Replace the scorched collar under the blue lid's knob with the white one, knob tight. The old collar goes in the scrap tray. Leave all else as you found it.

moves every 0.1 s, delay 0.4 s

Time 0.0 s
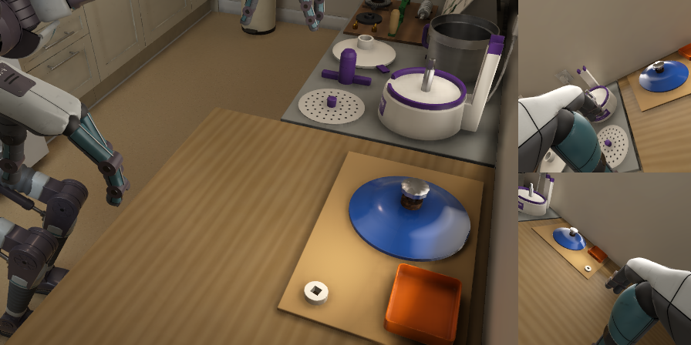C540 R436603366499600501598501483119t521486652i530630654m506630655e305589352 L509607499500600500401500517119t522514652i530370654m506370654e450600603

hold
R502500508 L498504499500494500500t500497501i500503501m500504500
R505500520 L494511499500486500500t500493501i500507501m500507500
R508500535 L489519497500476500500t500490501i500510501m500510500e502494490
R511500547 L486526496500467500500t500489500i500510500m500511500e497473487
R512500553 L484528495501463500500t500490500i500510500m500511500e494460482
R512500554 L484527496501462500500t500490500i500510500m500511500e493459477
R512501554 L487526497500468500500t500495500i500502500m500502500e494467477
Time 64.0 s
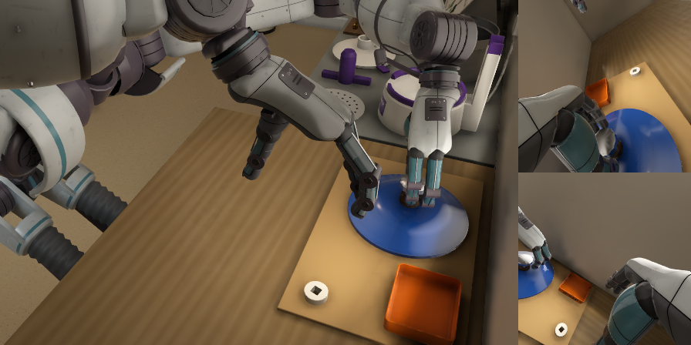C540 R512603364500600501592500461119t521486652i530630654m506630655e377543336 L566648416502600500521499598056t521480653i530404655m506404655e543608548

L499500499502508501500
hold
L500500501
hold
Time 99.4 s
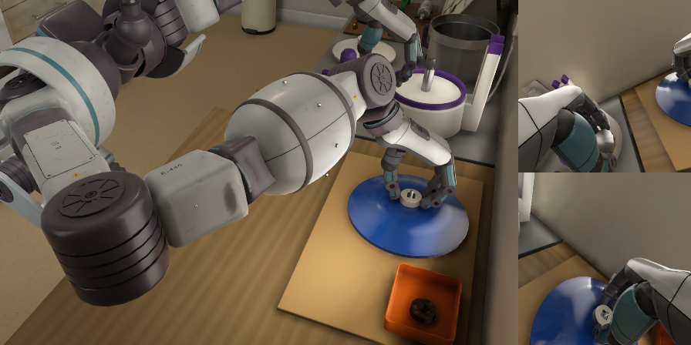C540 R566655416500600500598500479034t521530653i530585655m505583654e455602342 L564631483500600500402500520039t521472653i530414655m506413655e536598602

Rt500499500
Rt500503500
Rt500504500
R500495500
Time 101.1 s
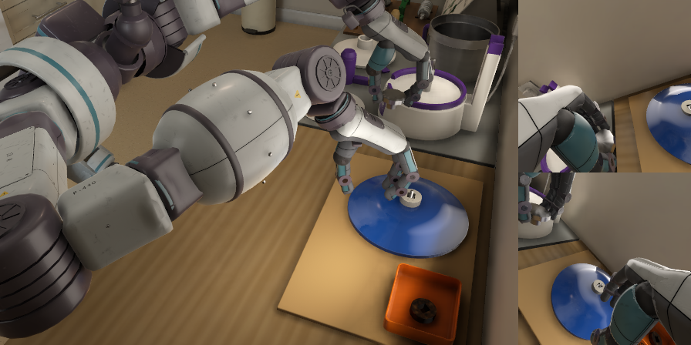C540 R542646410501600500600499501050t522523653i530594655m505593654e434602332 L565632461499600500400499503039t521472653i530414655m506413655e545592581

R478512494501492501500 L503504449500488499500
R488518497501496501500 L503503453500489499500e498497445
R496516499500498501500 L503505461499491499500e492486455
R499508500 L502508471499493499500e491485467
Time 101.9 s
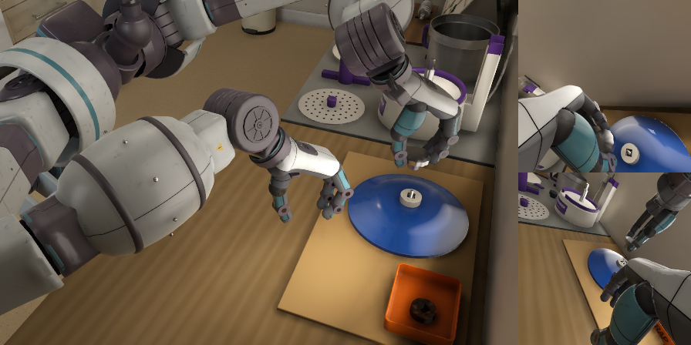C540 R517653404500600500595500530050t522523653i530594655m505593654e404612324 L567636419499600500405500469039t521472653i530414655m506413655e549584527

hold
L499499500
hold
hold
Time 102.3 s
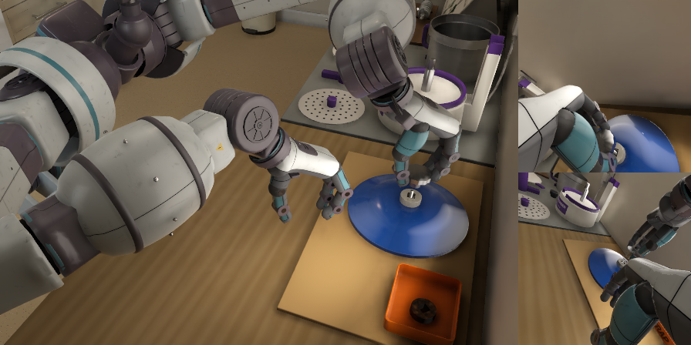C540 R517653404500600500595500530050t522523653i530594655m505593654e404612324 L567642415500600500406500466039t521472653i530414655m506413655e548585521

hold
Rt519507501i500513500m500506502
Rt550533492i502539495m500526504
Rt564559473i505566479m500567493
Rt546578452i506562472m501583474
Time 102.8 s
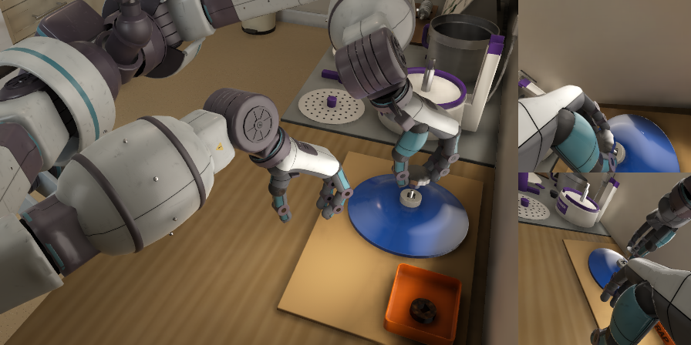C540 R517653404500600500595500530050t522523653i530594655m505593654e404612324 L567642415500600500406500466039t521472653i530414655m506413655e548586521

Rt503578444i505543472m501564470
Rt483553460i503520483
Rt485524482i501509490m500511489
Rt491508495i501504496
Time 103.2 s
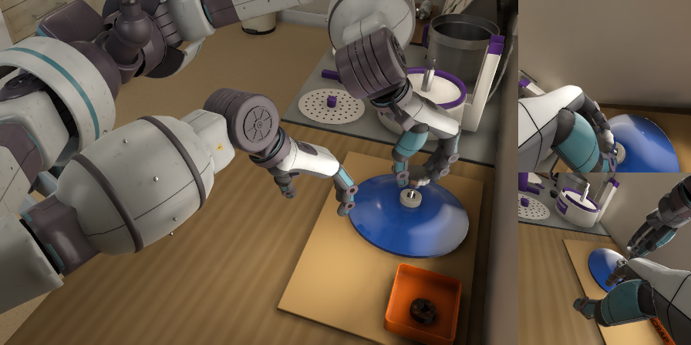C540 R517653404500600500595500530060t582562639i533645644m505640656e404612324 L567642415500600500406500466039t521472653i530414655m506413655e548586521

Rt496502500
Rt499500501 L499501500
Rt501499501 L498502501
L498503501
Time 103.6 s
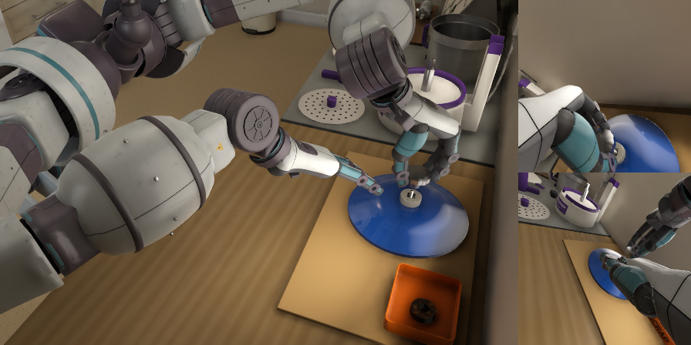C540 R517653404500600500595500530035t576627592i537676621m506688627e404612324 L567642415500600500406500466039t521472653i530414655m506413655e548586521

L500504500
Rt499500500 L500504500
Rt499501500 L500504500
Rt497501500 L500504500
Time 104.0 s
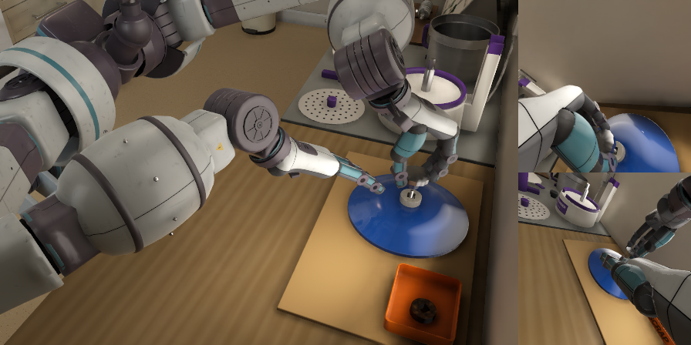C540 R517653404500600500595500530036t575627592i538678620m506690626e404612324 L566643415500600500406500466039t521472653i530414655m506413655e548586521

L500504500
L500504500
Rt498501500 L500504500
Rt501500500 L500503500
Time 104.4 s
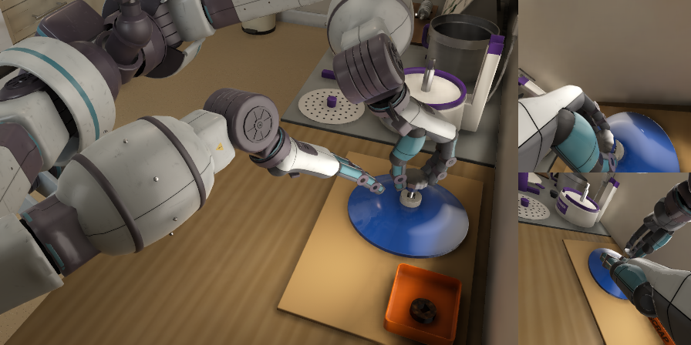C540 R517653404500600500595500530036t575627592i538677620m506690626e404612324 L566645415500600500406500466039t521472653i530414655m506413655e548587521

Rt500500499
Rt500500499
Rt497501500
Rt493503501
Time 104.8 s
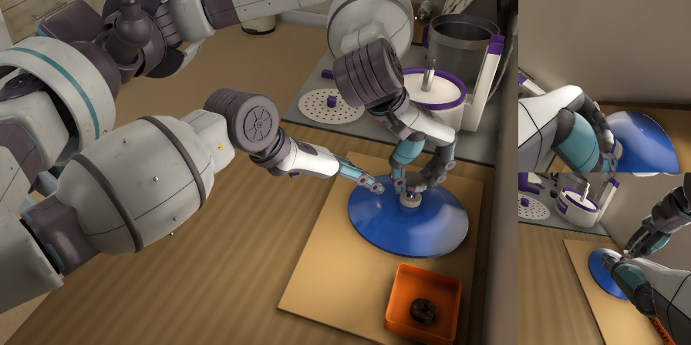C540 R517653404500600500595500530035t573628592i538677620m506690626e404612324 L566646415500600500406500466039t522472653i530414655m506413655e549588521

Rt495502501
Rt501500500 L500500500
Rt501499500 L500502500
Rt499500500 L500503500
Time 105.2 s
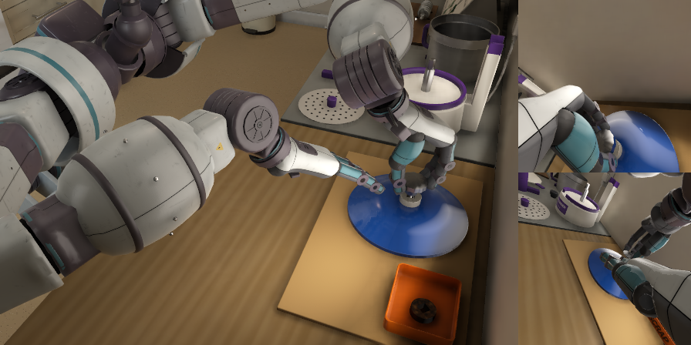C540 R517653404500600500595500530036t575627591i538677620m506690626e404612324 L566646415500600500406500466039t522472653i530414655m506413655e549588521

Rt501500500
Rt501500500 L500502501500501500500
L500502500500502500500
L500501500500507501500e500497506
Rt501500500 L500501500500515501500
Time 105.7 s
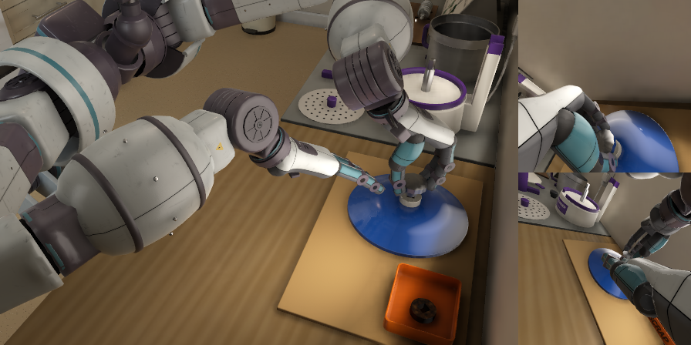C540 R517653404500600500595500530035t572628592i538677620m506690626e404612324 L566647415500600500406500466039t522473653i530414654m506413654e549588520

Rt499500500 L499502500500523501500
Rt501500500 L499501501500531501500e505505532
L499501501499536501500
Rt499501500 L499501501499539501500e506514539
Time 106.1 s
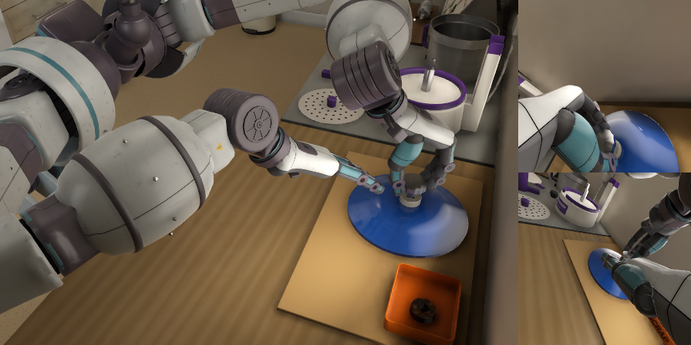C540 R517653404500600500595500530035t573628592i538677620m506690626e404612324 L566647415500600500404500471039t522473653i530414655m506413654e549588522

L499501501499538500500
Rt499501500 L499501501499535500500e504516534
Rt499500500 L499501501500533501500
R500500500t501500500 L499501501500531501500e502514524
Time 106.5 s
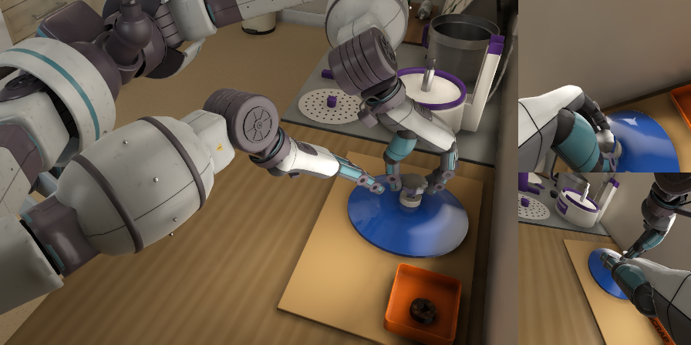C540 R517653404500600500595500530036t575627592i538677620m506690626e404613324 L566647415500600501401500513039t522473653i530414655m506413654e551590534

Rt499500500 L500501501499530501500
L500501501499529501500
Rt498501500 L500501501500529501500
L500501501500530501500e502515508
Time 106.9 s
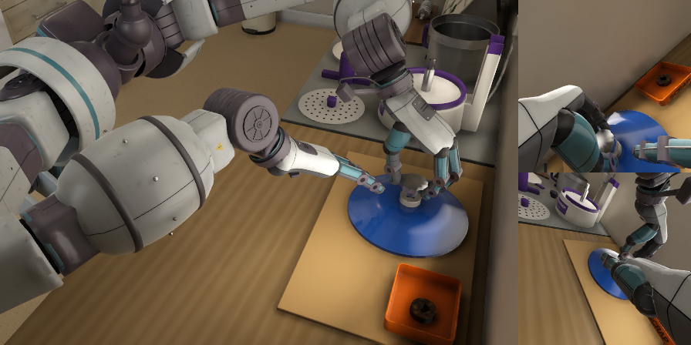C540 R517653404500600500595500530035t574628592i538677620m506690626e404612324 L565647415501600501421500562039t522473653i530414655m506413654e553596547

L500501501500532501500
L500501501500534501500
L500501502501536501500
L500501501501538500500
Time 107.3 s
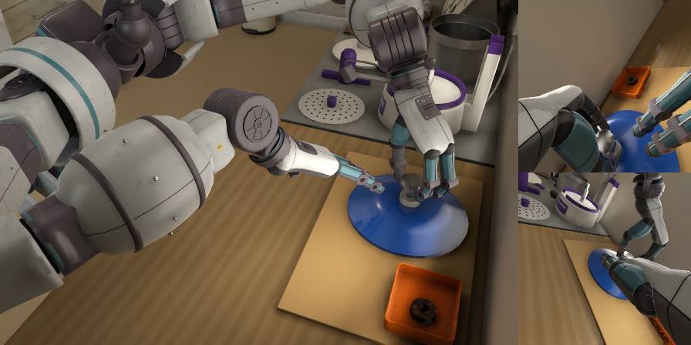C540 R517653405500600500595500530035t573628592i538677620m506690626e404612324 L565647416501600500455500589039t523473653i530414655m506413654e554603554

L500501501501541500500e504520474
L501501502501543501500t500473493
L501501501501540501500e502512462
L501501501501532500500
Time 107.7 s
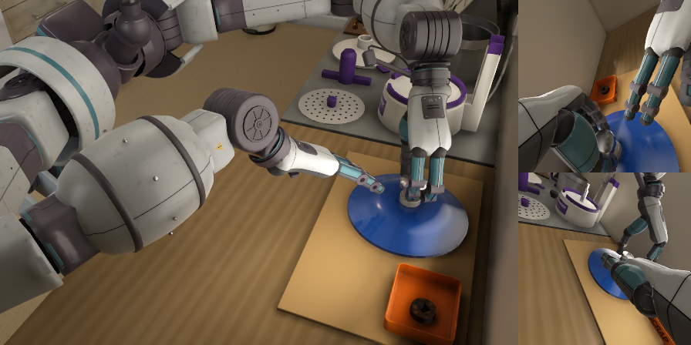C540 R517653404500600500595500530035t573628592i538677620m506690626e404612324 L565647416500600500504500600039t522472653i530414655m506413654e555611552

L500501501501520500500
L500501500501509500500
hold
hold
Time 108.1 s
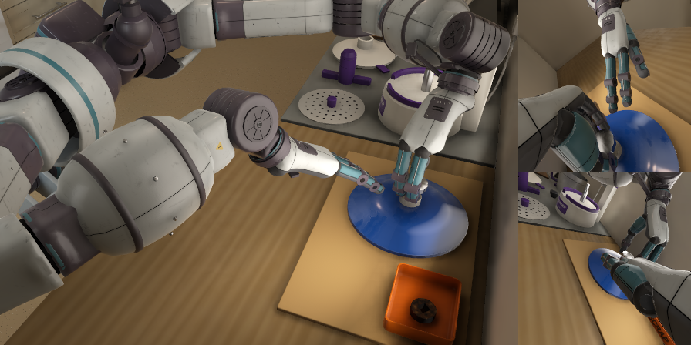C540 R517653404500600500595500530035t573628592i538677620m506690626e404612324 L565647417500600499560501580039t522473653i530414655m506413655e557619540

L500501500
Lt500486497i500508498m500505498
Lt500499500i500500501m500501500
L501501500501499500500t500501500i500499500m500499500
